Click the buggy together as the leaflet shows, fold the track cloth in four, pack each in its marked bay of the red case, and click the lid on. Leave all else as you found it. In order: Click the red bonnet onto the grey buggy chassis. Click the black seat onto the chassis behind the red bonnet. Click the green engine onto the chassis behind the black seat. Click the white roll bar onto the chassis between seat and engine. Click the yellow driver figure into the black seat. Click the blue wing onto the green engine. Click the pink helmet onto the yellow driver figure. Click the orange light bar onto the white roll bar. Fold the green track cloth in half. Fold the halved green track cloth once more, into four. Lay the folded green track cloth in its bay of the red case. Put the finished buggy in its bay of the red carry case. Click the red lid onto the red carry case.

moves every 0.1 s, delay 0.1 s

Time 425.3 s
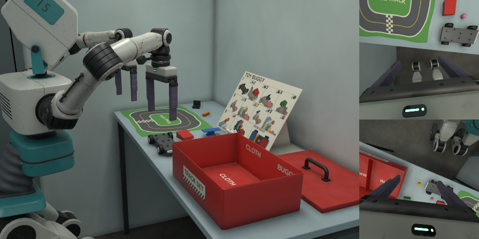C518 R482598568500600500443500582128e446541502 L440605656500600500557500418128e374549691

hold
R500498500 L500498500
R500492500e500492500 L500492500e500492500
R500484500e500484500 L500484500e500484500
R500478500e500479500 L500478500e500479500
R500474500e499478501 L500474500e500477499
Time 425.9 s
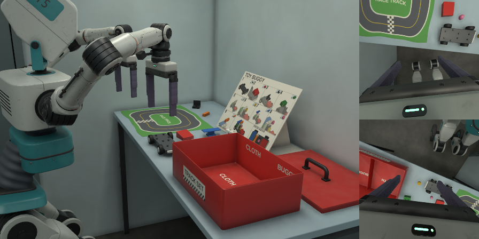C518 R482592568500600500443500582128e446535502 L440598656500600500557500418128e374543691

R500477500e499478501 L500476500e500478499
R500479500e500479500 L500479500e500480500
R500479500e500479500 L500480500e500480500
R500481500e500480500 L500481500e500480500
R500482500e500481500 L500481500e500480500
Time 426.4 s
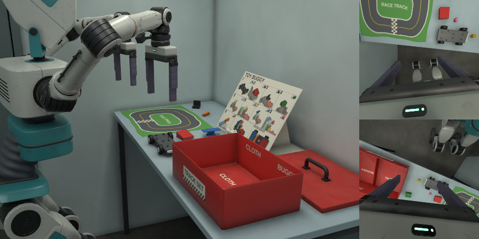C518 R482580568500600500443500582128e445523503 L440586656500600500557500418128e374531691

R500481500e501481500 L500481500e500481500
R500481500e501481500 L500481500e500481500
R500485500e501482499 L500485500e500482501
R500492500e501488499 L500492500e500488502
hold
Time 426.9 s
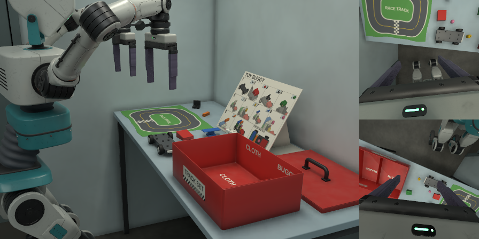C518 R482571568500600500443500582128e446513502 L439577656500600500557500418128e374521691

hold
R500500500
hold
hold
L500496500500499500500
L498490500500496500460
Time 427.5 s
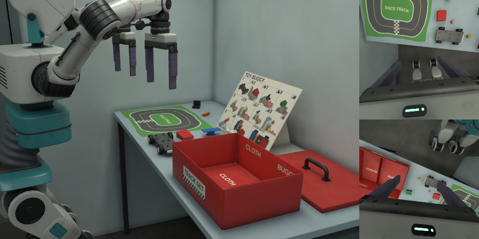C518 R482571568500600500443500582128e446514502 L439577656500600500557500418128e374521691

L487488503500489500460
L473490507500480500460
L464502510500478500500
L464518510500482500500e467501520
L474535507499490501473e477508518
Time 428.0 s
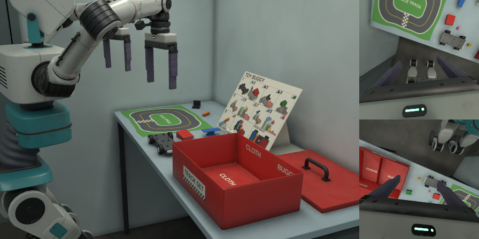C518 R482571568500600500443500582128e446514502 L427575659501600500578500438100e361519698

L489546503499496501500
L498552501
L500553500
L500550500e508517506
L500546500
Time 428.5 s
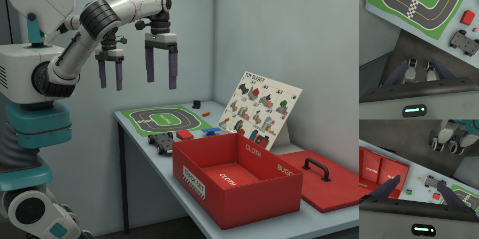C518 R482571568500600500443500582128e446513502 L423602661500600500582500443084e362529704

L500536500
L500523500
L500512500
hold
hold
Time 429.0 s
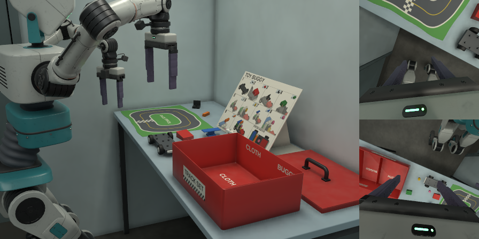C518 R482571568500600500443500582128e446513502 L423616661500600500582500443084e364534705

hold
hold
B501500499
B508500492
B520500480
L502501500 B533499466
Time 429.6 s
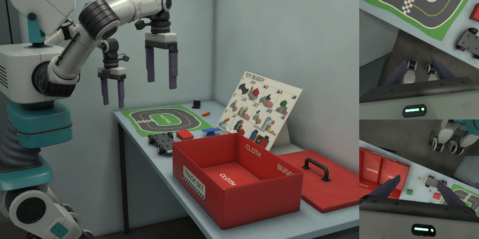C518 R484571566500600500445500584128e447513502 L428616661500600500580500441084e370534707

R502501500 B545498455
R501501499 B553497446
B559497441
B561497438
B561497438
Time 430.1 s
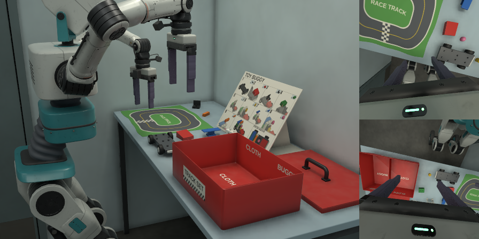C518 R504571554500600500463500593128e453514499 L468616659500600500567500425084e421534716

R500500499 L500500499 B557497442
B550497449
B541498458
B530499469
R499499501 B517499482
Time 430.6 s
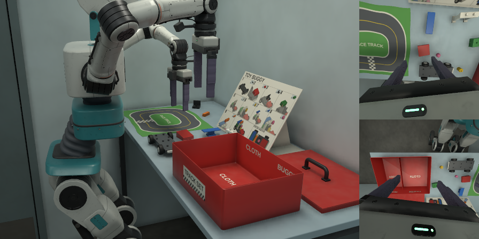C518 R518571541500600500481500598128e458514496 L502616650499600500552500415084e466534714

L498499501
R499499501
L499499501
hold
hold
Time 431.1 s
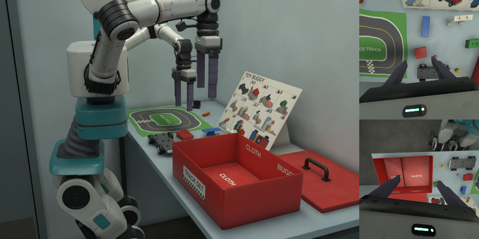C518 R519571540500600500482500598128e459513496 L503616649500600500551500414084e468534714

hold
hold
L502502496
L504506492
L504519493
L502532496
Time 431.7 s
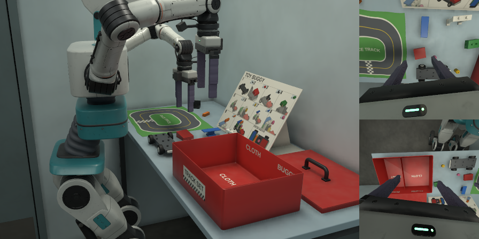C518 R519571540500600500482500598128e459513496 L505618647500600500551500414084e471535712

L501538498
L500537499
L500527500
L500516500e503504498
L500507500
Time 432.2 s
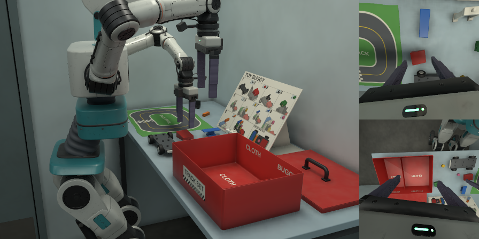C518 R519571540500600500482500598128e459513495 L505636646499600500551500414084e475543711

hold
hold
hold
hold
L500505501
L500512501
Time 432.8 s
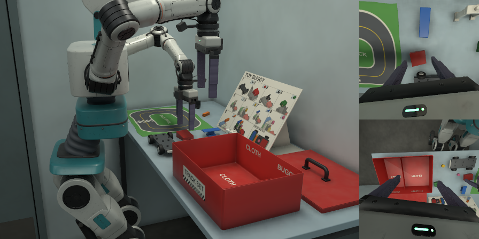C518 R519571540500600500482500598128e459513495 L505637646500600500551500414084e475543711

L499522501500499500500
L499527501
L499522500
L499514500500500499460
L500507500500500499460
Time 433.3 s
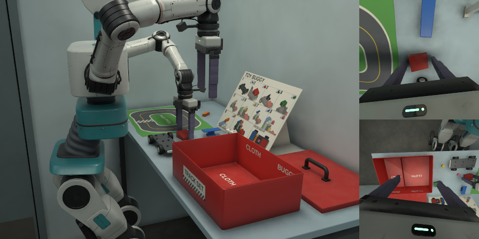C518 R519571540500600500482500598128e459513495 L504649647500600500552500414084e477549710

L500503500500500500460
L500501500500500500460
L500500500500500500460
L500500501500500500490
L500500501500499500490
L500500500500499500490
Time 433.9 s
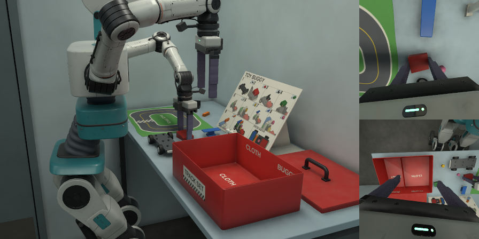C518 R519571540500600500482500598128e459513495 L504649647500600500552500414059e477550710

hold
hold
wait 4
L500493500
L500485500
L500472499500501500500
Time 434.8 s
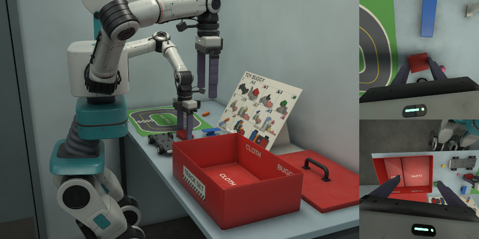C518 R519571540500600500482500598128e459513495 L504647647500600500552500415059e477548710

L498463495500503500500e494478499
L492469479501504500500
L486482462501504500500
L483492453500505500500
L483498450500506501500
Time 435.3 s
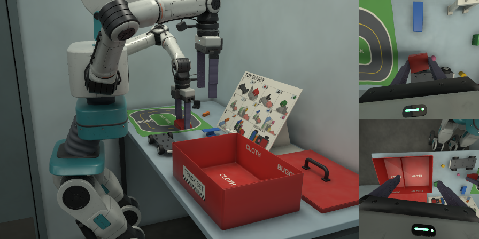C518 R519571540500600500482500598128e459513496 L500633635501600501547500412059e480540701

L482501449500506501500
L483501450499505500500
L484501453499504500500e510500459
L486503459499504500500e507500462
L491508474
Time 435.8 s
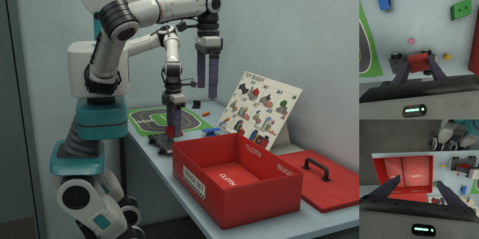C518 R519571540500600500482500598128e459513496 L490634609500600501538501408059e486540677

L496511489499501500500
L499508497
hold
hold
hold
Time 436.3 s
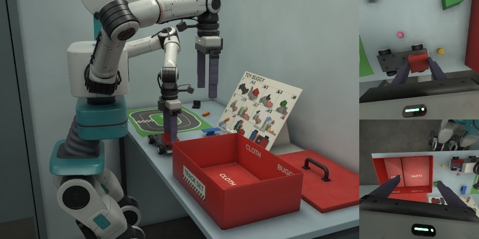C518 R519571540500600500482500598128e459513496 L488637604500600500537500407059e487542674

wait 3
L501502500
L501504501
L501506501
L501507501
L500507500
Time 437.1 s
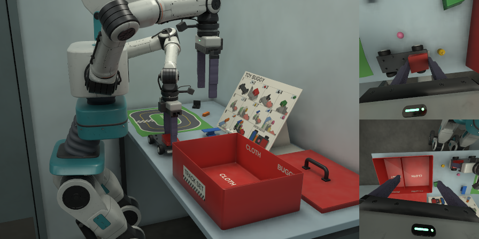C518 R519571540500600500482500598128e459513496 L489639604500600500537500407059e488544674

L500506499
L500506500
L500507500
L500507500
L499509501
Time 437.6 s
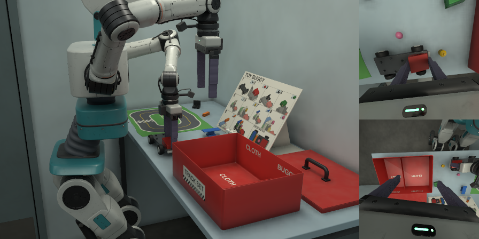C518 R519571540500600500482500598128e459513496 L489641604500600500537500407059e488545673

L499511501
L499512501
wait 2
L500506501
L500501501500500500513
L500500501
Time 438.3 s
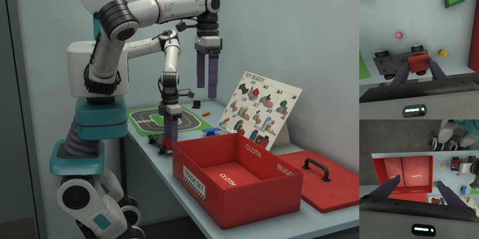C518 R519571540500600500482500598128e459514495 L489642604500600500537500407059e488545674

hold
hold
hold
hold
hold
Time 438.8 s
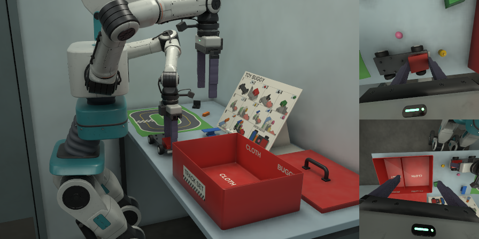C518 R519571540500600500482500598128e459513496 L489642604500600500537500407063e488545674

L500500500
hold
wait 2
L500493500
L500485501500499500494
L501475507501497500500
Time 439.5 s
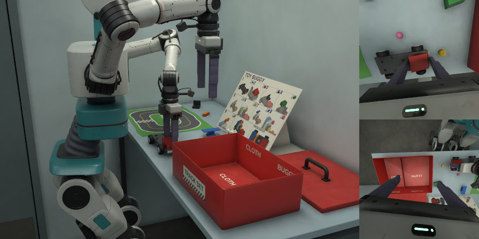C518 R519571540500600500482500598128e459513496 L489639604500600500537500407072e487544675

L503469516501496499500
L507478532501495499500
L509492547501494500500
L510499553501493500500e485494545
L510500554502492499500e482494543
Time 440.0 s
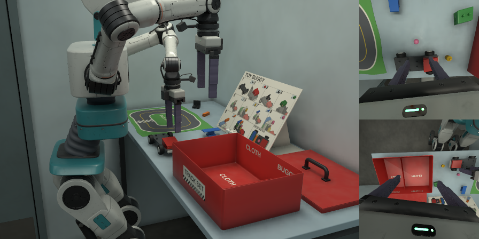C518 R519571540500600500482500598128e459514495 L493629624502600501547500412066e482537693

L510500553502492499500e480497541
L511500553502492499500e478499540
L511500554502492499500e476500538
L510500554502491499500
L511500553502490499500
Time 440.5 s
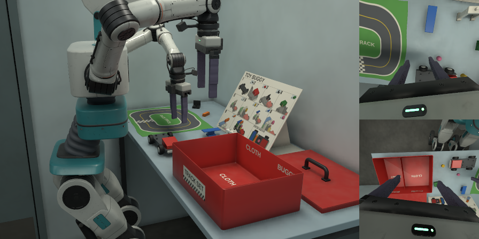C518 R519571540500600500482500598128e459513495 L499629653503600504560501420066e469537716

L511500553503490499500
L510500554503490499500
L510500553502491498500e473504523
L510500553502491498500e474503520
L511500554502490499500
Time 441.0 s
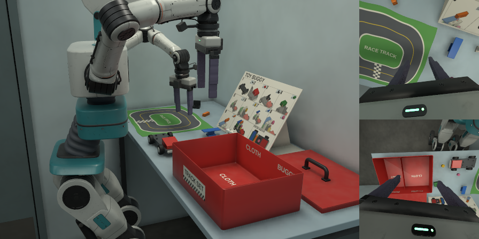C518 R519571540500600500482500598128e459513495 L505629682505600508574502433066e454540731

L511500554503490499500
L510500553503490498500
L510500553502490498500
L510500554502490499500
L510500553502491499500
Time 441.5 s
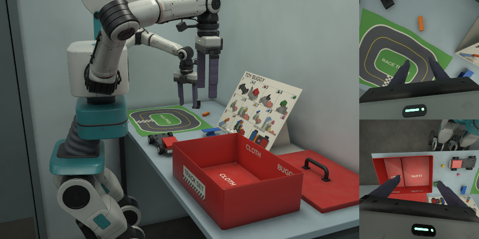C518 R519571540500600500482500598128e459513495 L511629712505599512586502448066e443545738

L511499553502491499500
L510499554502491499500
L510500553502492498500
L510500553503492498500
L511500553503492499500
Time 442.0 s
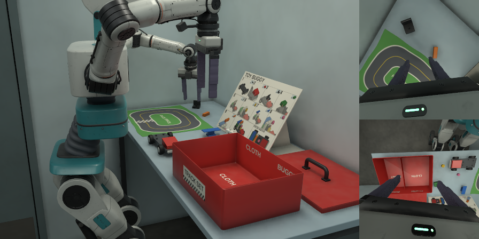C518 R519571540500600500482500598128e459513495 L517629742505599515593501463066e440548740

L511499553502493499500
L510500553501494499500
L510501550502495499500
L509503543502496499500
L507507527501497499500
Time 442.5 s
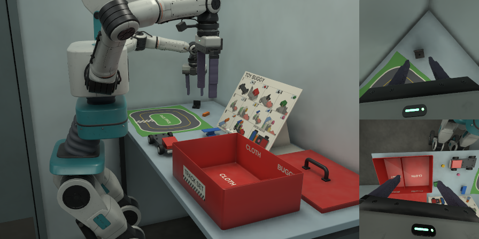C518 R519571540500600500482500598128e459513495 L523630769504598518597501474066e448552737

L504511511501498499500
L502508503
hold
hold
hold
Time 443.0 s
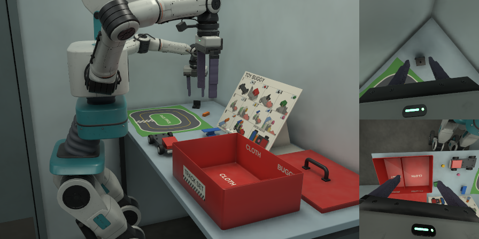C518 R519571540500600500482500598128e459513495 L524633772504598519597500476066e451554736

hold
L500503498
L500508496
L501517495
L501524494500500499500
L501527496
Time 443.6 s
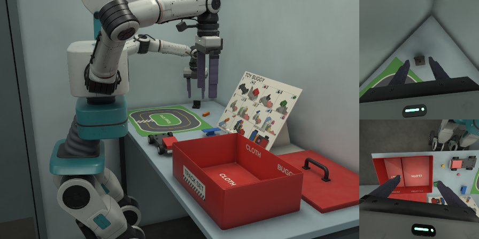C518 R519571540500600500482500598128e459513495 L524638771505598519597500476066e451557736

L500525499
L500519500
L500511500500500500460
L500505500500500500460
L501502500500500500460
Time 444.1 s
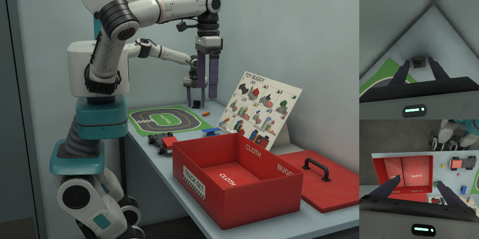C518 R519571540500600500482500598128e459513495 L524648770505598519597500476066e452561736

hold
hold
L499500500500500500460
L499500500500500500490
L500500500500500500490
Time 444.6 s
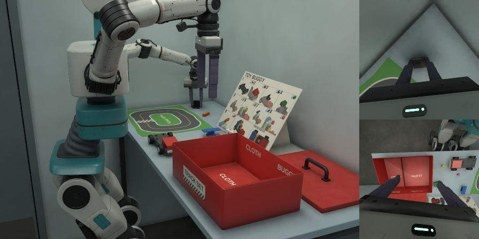C518 R519571540500600500482500598128e459513495 L524649770505598519597500476041e452561736

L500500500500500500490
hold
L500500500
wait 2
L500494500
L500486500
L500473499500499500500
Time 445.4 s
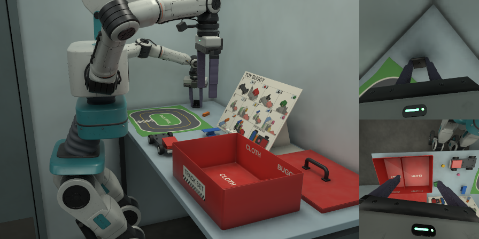C518 R519571540500600500482500598128e459513495 L524646770505598519597499475041e451559736

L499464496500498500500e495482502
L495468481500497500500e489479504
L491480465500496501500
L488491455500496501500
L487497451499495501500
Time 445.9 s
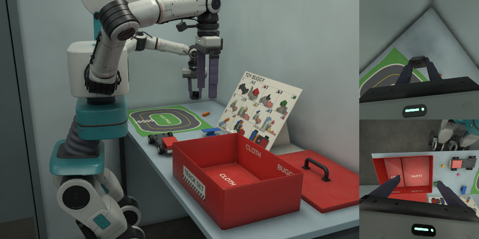C518 R519571540500600500482500598128e459513496 L521632757504598520598500481041e444551739

L487500449499495500500
L488500449499495500500
L488500449499494500500
L487500449499494501500e504493497
L487501450499494501500e508492495
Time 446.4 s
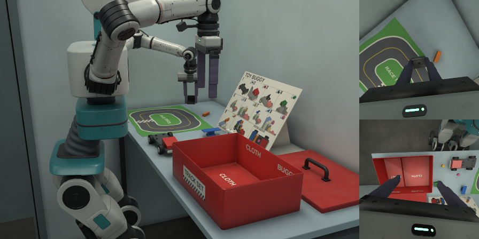C518 R519571540500600500482500598128e459513496 L513632729502598520600500492041e443548739

L488501450499493500500e510492494
L488500449499493500500
L487500449499493501500
L487501450499493501500
L487501450499493500500
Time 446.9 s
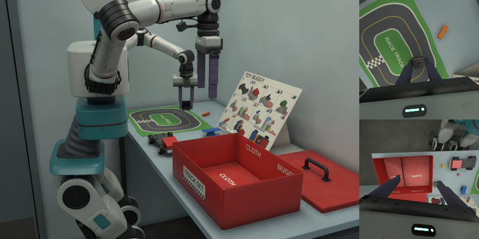C518 R519571540500600500482500598128e459513496 L506632701499598520600500505041e451544734

L487500450499493500500
L487499449499493500500e526490478
L488500449500493500500e527490476
L488500450500494500500e528495474
L487500450499494501500e527497472
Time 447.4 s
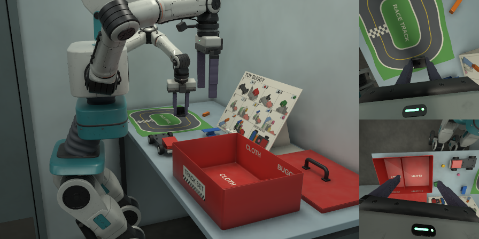C518 R519571540500600500482500598128e459513496 L498632673497598520599499517041e465540721

L487500450499493501500e526496469
L487500449499494500500
L488500449499494500500
L488500450499494500500
L488500450499495500500
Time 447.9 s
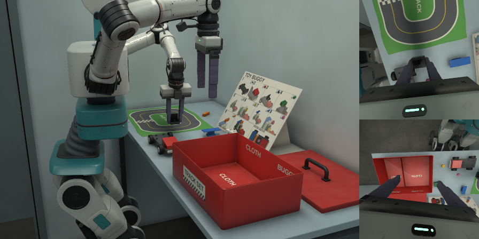C518 R519571540500600500482500598128e459513496 L491632646494598519596500529041e479539701

L488500450499496500500
L488500450499496500500e515500455
L488502454499496500500e511500458
L490503461499497500500
L494508476499498500500
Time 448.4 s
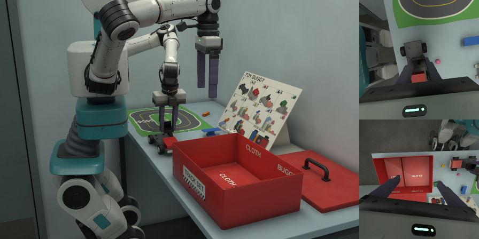C518 R519571540500600500482500598128e459513496 L484633620493598518593500536041e486540678

L498511490
L500507497
hold
hold
L500500501
hold
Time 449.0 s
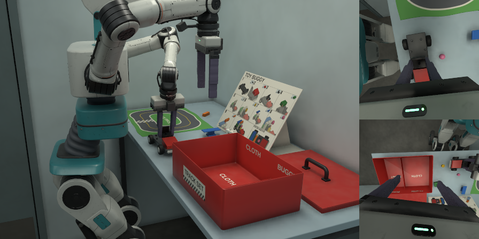C518 R519571540500600500482500598128e459513496 L483636617493598517593500536041e487542676

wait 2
L500503501
L500505501501499500500
L500507501
L500508502
L500508501
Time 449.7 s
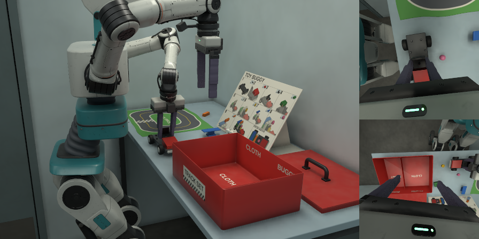C518 R519571540500600500482500598128e459513496 L483638618493598518593500537041e487543675

L500507501
L500506500
L500507501
L499507501
L499510501
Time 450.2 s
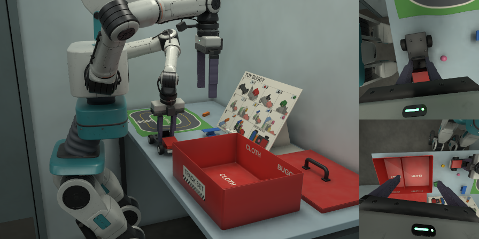C518 R519571540500600500482500598128e459513496 L483641618493598518593500537041e488545675

L499512502
L499513502
L499514502
hold
hold
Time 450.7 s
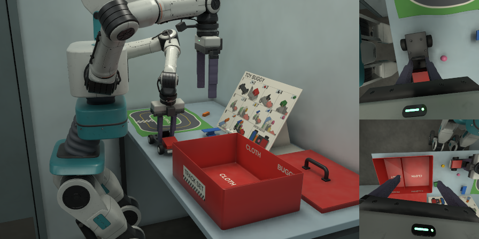C518 R519571540500600500482500598128e459513495 L483641618493598518593500537041e488545675

L500507501
L500502501500500501513
L500501501
hold
hold
hold
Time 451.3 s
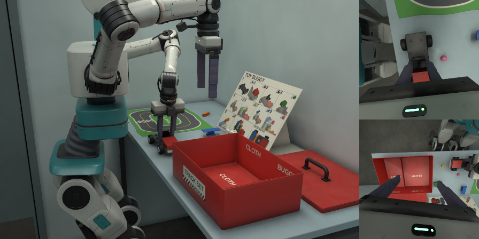C518 R519571540500600500482500598128e459513496 L483641618493598518593500537053e488545675

hold
L500499499
hold
hold
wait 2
R500500498500501500500
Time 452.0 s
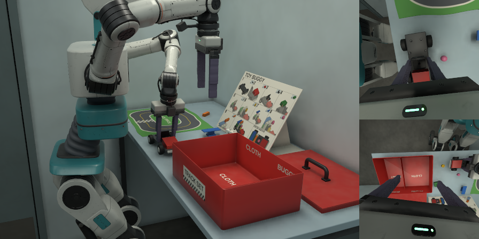C518 R519571540500600500482500598128e459513496 L483641618492598518593500537054e488545675

R501499496501502499500
R502498493502503498500
R502498491503505497500
R502498489503506496500
R502498487504507496500
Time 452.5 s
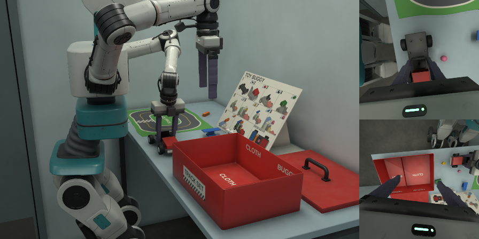C518 R520570536505600504489496599128e456517491 L483641618492598518593500537054e488545675

R502498485505508496500
R503499484506509495500
R503500484506510495500e487519484
R504501486507510495500e487521485
R505502487509510495500e490527484
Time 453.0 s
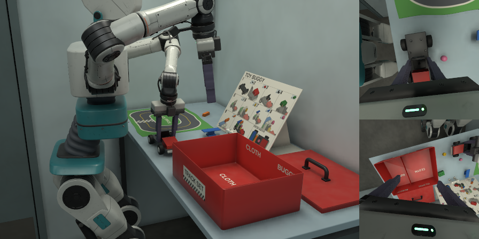C518 R521570528516598514506485599128e449528482 L483641618492598518593500537054e488545675

R506504490510510495500e493533484
R508505493510509495500e496535486
R510506498511509495500e500536489
R512505503512508495500e504539491
R513505510512506495500e509540494
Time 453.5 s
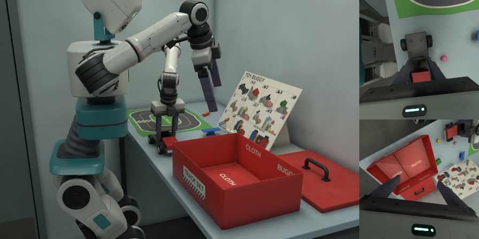C518 R526572525529590531520463591128e448548475 L483641618492598518593500537054e488545675

R515504516512505495500e517540497
R517503524512504496500e522538503
R517504531513503499500e528535507
R517507538513503504500e532531511
R515513545513504509500e536525516
